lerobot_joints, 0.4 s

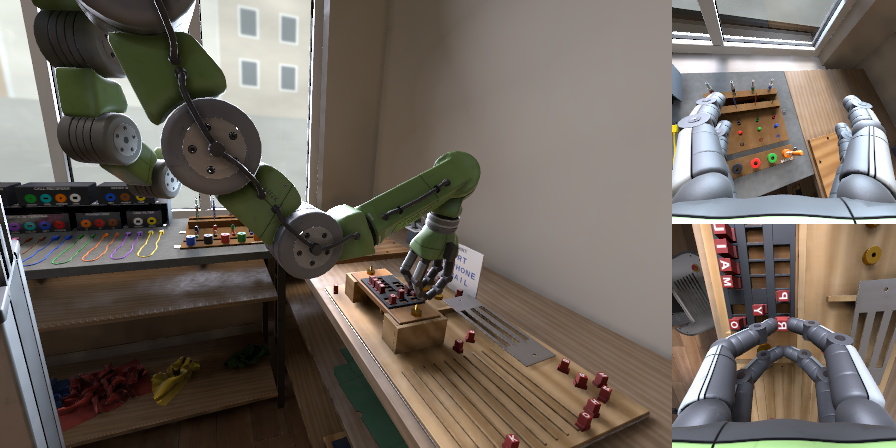R joints 14 21 10 81 134 144 133, 559 -267 116, 6 17 -98, 94 -34 0, 8, tips 18 -13 146, 18 11 147, -18 6 146, -18 -6 146. L joints 42 -1 44 97 146 107 -105, 498 572 352, 59 52 -62, 78 -57 26, 126, tips 18 74 147, 18 -74 147, -18 -74 147, -18 74 147. Torso joints 756. Base. Camera 3 -591 425, 65 71 -27, 75 -66 5
{"right_j1.pos": 13.6, "right_j2.pos": 21.3, "right_j3.pos": 9.9, "right_j4.pos": 81.3, "right_j5.pos": 133.8, "right_j6.pos": 144.1, "right_j7.pos": 133.5, "right_grip.pos": 6, "right_thumb_x.pos": 18.4, "right_thumb_y.pos": -13.2, "right_thumb_z.pos": 146.4, "right_index_x.pos": 18.4, "right_index_y.pos": 10.5, "right_index_z.pos": 146.5, "right_middle_x.pos": -18.4, "right_middle_y.pos": 5.5, "right_middle_z.pos": 145.8, "right_ring_x.pos": -18.4, "right_ring_y.pos": -6.5, "right_ring_z.pos": 146.0, "left_j1.pos": 42.2, "left_j2.pos": -0.7, "left_j3.pos": 44.0, "left_j4.pos": 97.1, "left_j5.pos": 146.3, "left_j6.pos": 107.3, "left_j7.pos": -105.5, "left_grip.pos": 100, "left_thumb_x.pos": 18.4, "left_thumb_y.pos": 74.0, "left_thumb_z.pos": 146.6, "left_index_x.pos": 18.4, "left_index_y.pos": -74.1, "left_index_z.pos": 146.5, "left_middle_x.pos": -18.4, "left_middle_y.pos": -74.1, "left_middle_z.pos": 146.5, "left_ring_x.pos": -18.4, "left_ring_y.pos": 74.1, "left_ring_z.pos": 146.5, "t1.pos": 755.6, "forward.pos": 0.0, "left.pos": 0.0, "turn_left.pos": 0.0}

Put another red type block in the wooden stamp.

{"right_j1.pos": 13.7, "right_j2.pos": 22.2, "right_j3.pos": 9.0, "right_j4.pos": 79.9, "right_j5.pos": 134.3, "right_j6.pos": 143.0, "right_j7.pos": 134.0, "right_grip.pos": 0, "right_thumb_x.pos": 18.4, "right_thumb_y.pos": -6.7, "right_thumb_z.pos": 143.8, "right_index_x.pos": 18.4, "right_index_y.pos": 1.3, "right_index_z.pos": 142.9, "right_middle_x.pos": -18.4, "right_middle_y.pos": -1.4, "right_middle_z.pos": 142.4, "right_ring_x.pos": -18.4, "right_ring_y.pos": 0.5, "right_ring_z.pos": 143.1, "left_j1.pos": 42.2, "left_j2.pos": -0.7, "left_j3.pos": 44.0, "left_j4.pos": 97.1, "left_j5.pos": 146.3, "left_j6.pos": 107.3, "left_j7.pos": -105.5, "left_grip.pos": 100, "left_thumb_x.pos": 18.4, "left_thumb_y.pos": 74.0, "left_thumb_z.pos": 146.6, "left_index_x.pos": 18.4, "left_index_y.pos": -74.1, "left_index_z.pos": 146.5, "left_middle_x.pos": -18.4, "left_middle_y.pos": -74.1, "left_middle_z.pos": 146.5, "left_ring_x.pos": -18.4, "left_ring_y.pos": 74.1, "left_ring_z.pos": 146.5, "t1.pos": 755.6, "forward.pos": -0.2, "left.pos": 0.0, "turn_left.pos": 0.0}
